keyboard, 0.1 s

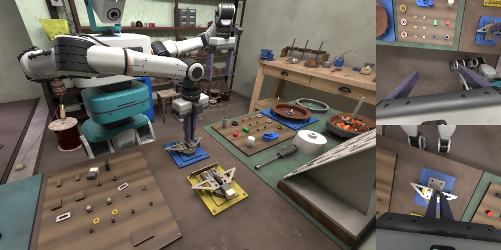R 16 392 550, 0 100 0, 78 0 62, 10. L 154 226 842, 0 100 0, -74 0 -68, 128. Base. Camera 444, 1 52 85, 100 -2 0

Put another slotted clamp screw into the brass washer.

R> f3 x3
